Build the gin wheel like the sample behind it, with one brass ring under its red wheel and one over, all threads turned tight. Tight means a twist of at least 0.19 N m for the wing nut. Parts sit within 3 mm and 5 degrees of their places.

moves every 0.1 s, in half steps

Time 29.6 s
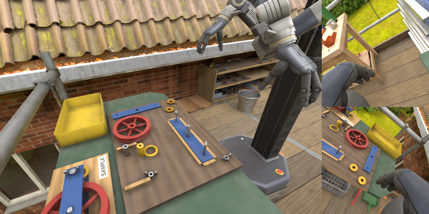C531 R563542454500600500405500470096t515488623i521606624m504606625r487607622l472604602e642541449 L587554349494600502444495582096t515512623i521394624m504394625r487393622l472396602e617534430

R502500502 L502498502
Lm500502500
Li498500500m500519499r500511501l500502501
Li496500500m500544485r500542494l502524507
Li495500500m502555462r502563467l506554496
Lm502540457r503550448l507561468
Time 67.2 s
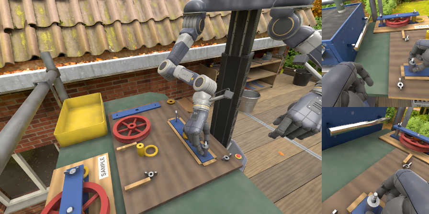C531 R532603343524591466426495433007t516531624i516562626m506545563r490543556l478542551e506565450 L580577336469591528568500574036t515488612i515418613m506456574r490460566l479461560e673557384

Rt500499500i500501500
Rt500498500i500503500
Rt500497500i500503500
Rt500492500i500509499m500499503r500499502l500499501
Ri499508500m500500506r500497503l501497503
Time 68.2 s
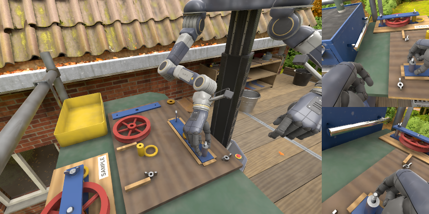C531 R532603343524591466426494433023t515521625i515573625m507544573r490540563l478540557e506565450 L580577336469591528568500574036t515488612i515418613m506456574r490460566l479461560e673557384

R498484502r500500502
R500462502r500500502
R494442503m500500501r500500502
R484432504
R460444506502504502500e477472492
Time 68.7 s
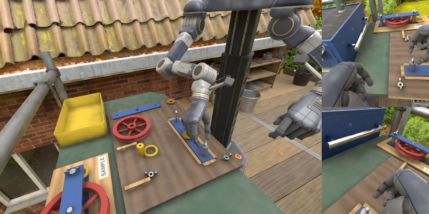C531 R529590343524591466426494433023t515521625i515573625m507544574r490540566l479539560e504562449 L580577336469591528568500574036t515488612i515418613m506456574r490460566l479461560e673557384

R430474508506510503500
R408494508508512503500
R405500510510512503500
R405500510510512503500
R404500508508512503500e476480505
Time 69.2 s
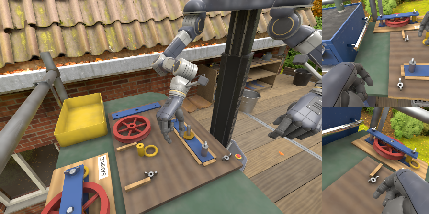C531 R504589345518594472419498442023t515521625i515573625m507544574r490540566l479539560e498557451 L580577336469591528568500574036t515488612i515418613m506456574r490460566l479461560e673557385

R404498508508512503500e478478502
R405500510508514503500e482478500
R407502510508514503500
R409502510508512503500
R428510508506508503500
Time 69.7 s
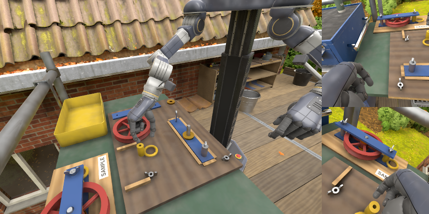C531 R480589347513597478413500451023t515521625i515573625m507544574r490540566l479539560e493551451 L580577336469591528568500574036t515488612i515418613m506456574r490460566l479461560e673557385

R458524505502506504500
R482524504
R496512504
R498502504500500500500
R500498502
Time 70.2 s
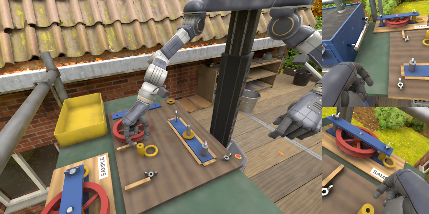C531 R474594348511597479412500453023t515521625i515573625m507544574r490540566l479539560e493552451 L580577336469591528568500574036t515488612i515418613m506456574r490460566l479461560e673557385

hold
R502508502
R500528502
R500540502
R500542502
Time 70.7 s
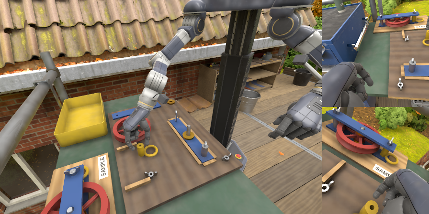C531 R474600347511597479412500453023t515521625i515573625m507544574r490540566l479539560e494553451 L580577336469591528568500574036t515488612i515418613m506456574r490460566l479461560e673557385

R500530502
R500512504
hold
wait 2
Rt500506500i500495500
hold
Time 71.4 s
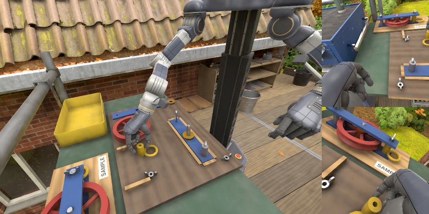C531 R474603347511597479412500453021t515522625i515572625m507544574r490540566l479539560e495555451 L580577336469591528568500574036t515488612i515418613m506456574r490460566l479461560e673557385

Rt500506500i500495500
Rt500506500i500495500
Rt500505500i500495500
Rt500500499i500495500
Rt500502499i500498499
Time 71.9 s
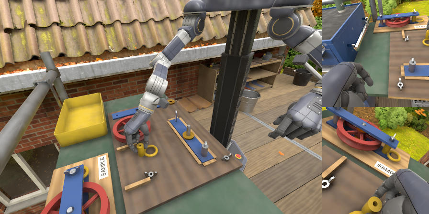C531 R474603347511597479412500453012t515528625i515565626m507544574r490540566l479539560e495555451 L580577336469591528568500574036t515488612i515418613m506456574r490460566l479461560e673557385

Rt500509498i501493498m500500499r500500499l500500499
Rt501516496i502487496m500500497r500500497l500500497
Rt502520494i503484495l501500497
Rm500500497r500500497
R500498502t502517495i502483495m500500497r500500497l501501497
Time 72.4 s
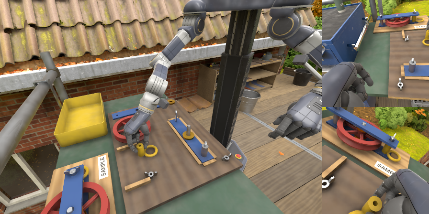C531 R474603347511597479412500453009t515531624i516565625m507544571r490540562l479539557e495555451 L580577336469591528568500574036t515488612i515418613m506456574r490460566l479461560e673557385

Rm500500497
Rm500500497r500500497l500500498
Rm500500497r500501497l500500498
R500494504e496492498
R502480504m500500497r500501498l500501498e492488499
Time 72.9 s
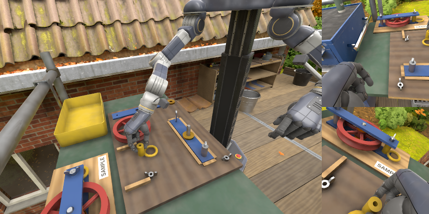C531 R474603348511597479412500453009t515530624i515564625m507544566r490540558l479540553e495554451 L580577336469591528568500574036t515488612i515418613m506456574r490460566l479461560e673557385

R502456504500498500500
R505446511500490500500t502518494m500500497r500501498
R515450525498476500500
R524464534500468498500m500501498r499501499l500501499
R526478535500466498500
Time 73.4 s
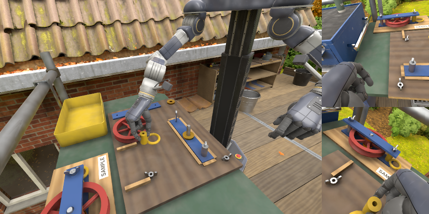C531 R479592353515597481422500438009t515530624i515564625m507545563r490542556l478541551e491554457 L580577336469591528568500574036t515488612i515418613m506456574r490460566l479461560e673557385

R526486533500464500500
R526488533500464500500r500502499e484506536
R524486534500466498500e484502534
R524488534500466498500e489504531
R526488533500464500500e491504529
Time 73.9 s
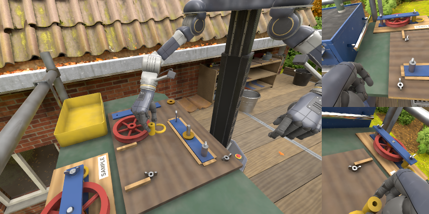C531 R486589361520597487447499415009t515530624i515564625m507545562r490543555l478541551e487557467 L580577336469591529568500574036t515488612i515418613m506456574r490460566l479461560e673557385

R528488533500464500500e491502525
R526488533500464498500e492500523
R526488533500466498500e492498521
R526486533500466500500
R526486533502464500500
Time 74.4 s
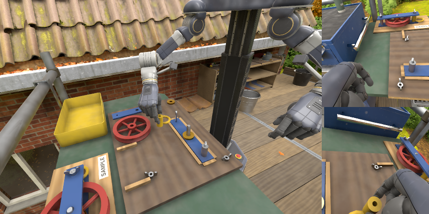C531 R493586370523597494478499402009t515530624i515564625m507545562r490543555l478541551e485557474 L580577336469591528568500574036t515488612i515418613m506456574r490460566l479461560e673557385

R524486534502464500500
R526488533500466500500
R526488533500466498500
R526488533500464498500
R526486533500464500500
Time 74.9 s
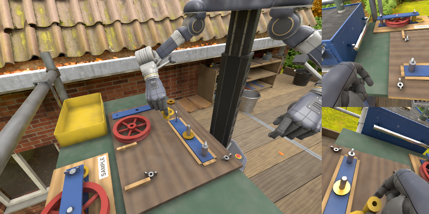C531 R500584378524597502509499400009t515530624i515564625m507545562r490543555l478541551e484557478 L580577336469591528568500574036t515488612i515418613m506456574r490460566l479461560e673557385

R528486533502466500500
R528488533502466500500
R528488533500464500500e494490501
R526488533500464500500e494490499
R526490533502466500500e496492496
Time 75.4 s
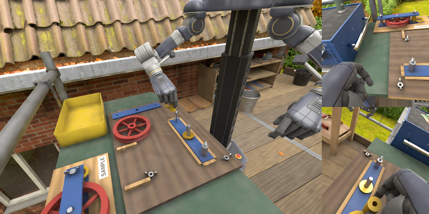C531 R508581388521597510544500410009t515530624i515564625m507545562r490543555l478541551e483556478 L580577336469591528568500574036t515488612i515418613m506456574r490460566l479461560e673557385

R525498529502470498500e498498496
R518510522500476498500e502502498
R512514515500486500500
hold
hold
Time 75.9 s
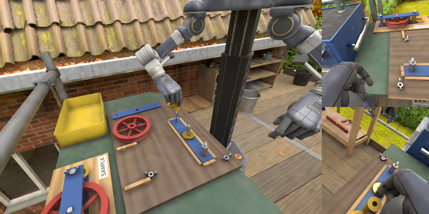C531 R512583392519597514557500418009t515530624i515564625m507545562r490543555l478541551e483556479 L580577336469591528568500574036t515488612i515418613m506456574r490460566l479461560e673557385

hold
R498502502504496498500
R498506500508494497500
R500508500508494497500
R500508502506496497500
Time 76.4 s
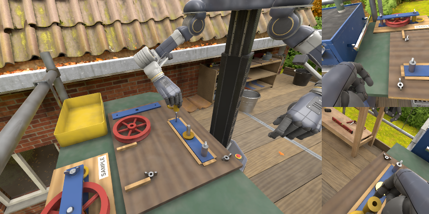C531 R511585392521596519561503420009t515530624i515564625m507545562r490543555l478541551e483555476 L580577336469591528568500574036t515488612i515418613m506456574r490460566l479461560e673557385

R498510502
R500508502
R500504502
hold
hold
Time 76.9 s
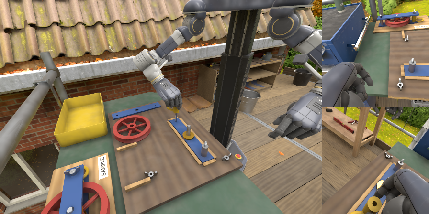C531 R511587392521596520561503421009t515530624i515564625m507545562r490543555l478541551e484556476 L580577336469591528568500574036t515488612i515418613m506456574r490460566l479461560e673557385

hold
R500518502
R500540504
R500548504
R500544502
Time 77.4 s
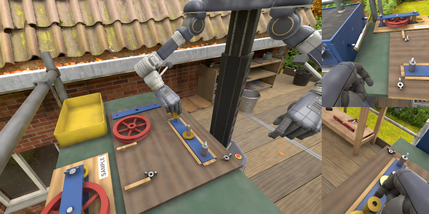C531 R511595392521596520561503421009t515530624i515564625m507545562r490543555l478541551e486559477 L580577336469591528568500574036t515488612i515418613m506456574r490460566l479461560e673557385

R500540502
R502534502
R500518502
R500504502e496496498
hold
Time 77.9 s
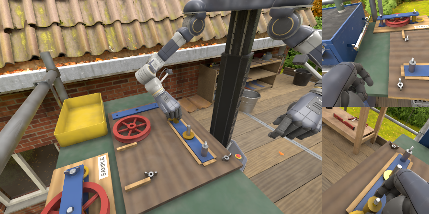C531 R511601392521596520561503421009t515530624i515564625m507545562r490543555l478541551e487561477 L580577336469591528568500574036t515488612i515418613m506456574r490460566l479461560e673557385

hold
R500500502t501513496i502487496
Rt501504499i501496499
Rt500499500i500501500
Rt500498500i500502500
Rt500497500i500503500
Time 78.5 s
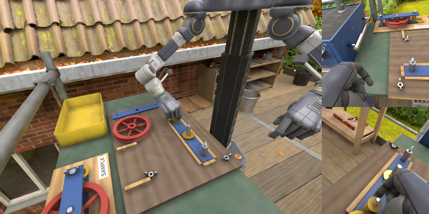C531 R511602392521596520561503421013t515528625i515566625m507545562r490543555l478541551e487561477 L580577336469591528568500574036t515488612i515418613m506456574r490460566l479461560e673557384

Rt500496500i500504500
Rt500489500i500511500m500499505r500498504l500500503
Rt500487500i500512500m500498507l500499503
Rm500498508r500498507l501498506
Rm499500506r500500504l500499503
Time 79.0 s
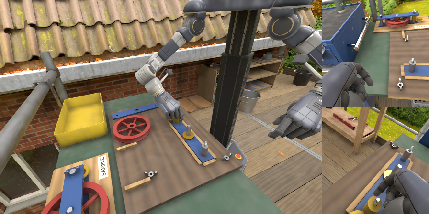C531 R511602392521596520561503421032t515514625i515579625m507543570r490541561l478540556e487561477 L580577336469591528568500574036t515488612i515418613m506456574r490460566l479461560e673557384

Rm499501505r500500502l500500503
Rr500500502l500500502
hold
R500498502r500500502
R500492502r500500502l501500501
R500472502
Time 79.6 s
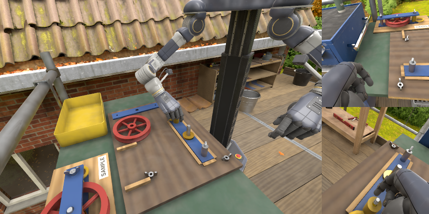C531 R511601392521596520561503421034t515513625i515580625m506544574r490541565l478540558e487561477 L580577336469591528568500574036t515488612i515418613m506456574r490460566l479461560e673557384

R498450502r500499501
R490442501500506498500r500499501
R480446500500516498500
R464470498500526498500
R455494495502530496500e494496519
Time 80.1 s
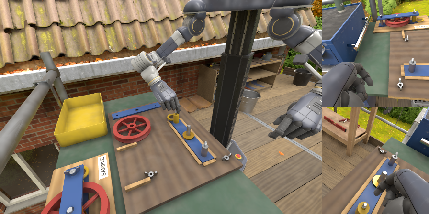C531 R507589391524596517551502414034t515513625i515580625m506544574r490540566l479540559e484558478 L580577336469591528568500574036t515488612i515418613m506456574r490460566l479461560e673557384

R453504495501534494500
R451504495500534496500
R451506495500534498500
R453506495500534498500
R455506495500534496500
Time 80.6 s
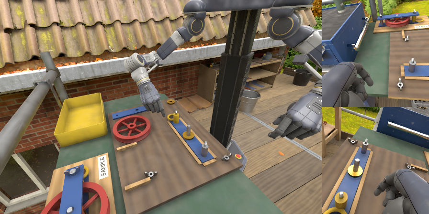C531 R494590389532594508521501402034t515513625i515580625m506544574r490540566l479540559e485559484 L580577336469591528568500574036t515488612i515418613m506456574r490460566l479461560e673557385

R453504495500534496500
R453504495500534496500
R453504495500534496500e499500512
R453506495500534498500
R453506495498534498500
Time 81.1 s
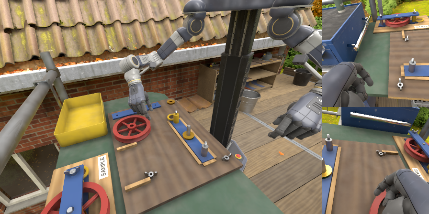C531 R482591387537593498492501400034t515513625i515580625m506544574r490540566l479540559e485561487 L580577336469591528568500574036t515488612i515418613m506456574r490460566l479461560e673557385

R455504495498534496500
R455504495498534498500
R455504495498534498500
R455504495498534496500
R453508495498534496500
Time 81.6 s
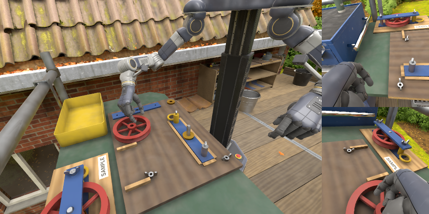C531 R467593384537591482457500410034t515513625i515580625m506544574r490540566l479540559e487563489 L580577336469591528568500574036t515488612i515418613m506456574r490460566l479461560e673557385

R455512497498532498500e500500502
R470522497500524500500
R482528500500516500500
R492520501
R498506500500502500500
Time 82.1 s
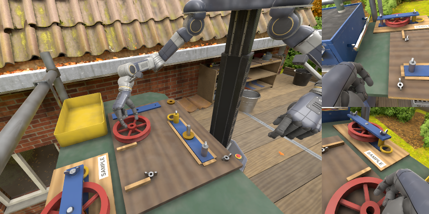C531 R459599383534591475440500420034t515513625i515580625m506544574r490540566l479540559e488564489 L580577336469591528568500574036t515488612i515418613m506456574r490460566l479461560e673557385

hold
hold
hold
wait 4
R502512502
R502528502
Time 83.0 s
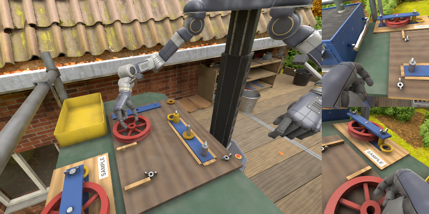C531 R460601383534591475440500420034t515513625i515580625m506544574r490540566l479540559e488564489 L580577336469591528568500574036t515488612i515418613m506456574r490460566l479461560e673557385

R502532502
R500526502
R500514502
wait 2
Rt500504500i500496500
Rt500505500i500495500
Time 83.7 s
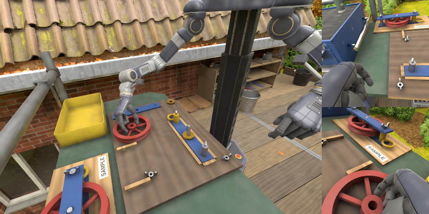C531 R460606383534591475440500420033t515514625i515579625m506544574r490540566l479540559e490566488 L580577336469591528568500574036t515488612i515418613m506456574r490460566l479461560e673557385

Rt500505500i500495500
Rt500505500i500495500
Rt500504500i500495500
R502500502t500504500i500495500
Rt500501500i500499500
Rt501515496i502485496m500500499r500500499
